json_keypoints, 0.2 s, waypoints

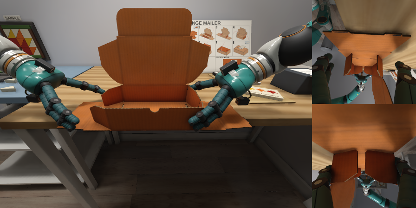R 457 -93 834, 4 79 -61, -100 2 -5, 126, tips 0 -78 144, 12 72 147, -12 72 146. L 456 183 836, 0 -77 -64, 100 0 -1, 126, tips 0 81 143, 12 -78 144, -12 -78 145. Base. Head 0 32. Camera 193 0 999, 85 0 -53, 0 -100 0
{"right": {"points": [451.6, -188.4, 906.8, 529.7, -94.6, 837.2, 383.8, -92.0, 830.3], "thumb": [0.0, -77.5, 143.8], "index": [11.5, 72.0, 146.9], "middle": [-11.5, 72.4, 146.2]}, "left": {"points": [456.1, 275.4, 912.7, 528.7, 182.9, 835.8, 382.6, 182.8, 836.8], "thumb": [0.0, 80.6, 142.6], "index": [11.5, -78.4, 144.3], "middle": [-11.5, -78.1, 144.7]}, "base": [0.0, 0.0, 0.000], "head": [-0.001, 0.557]}

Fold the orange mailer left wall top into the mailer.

{"right": {"points": [450.1, -189.8, 901.4, 524.8, -97.2, 831.1, 387.8, -93.3, 824.5], "thumb": [0.0, -58.8, 150.0], "index": [11.5, 55.6, 152.0], "middle": [-11.5, 56.7, 151.1]}, "left": {"points": [457.8, 267.9, 911.0, 526.4, 173.9, 834.9, 386.0, 175.6, 835.8], "thumb": [0.0, 70.1, 145.5], "index": [11.5, -65.9, 146.7], "middle": [-11.5, -65.1, 146.6]}, "base": [0.0, -0.1, 0.000]}
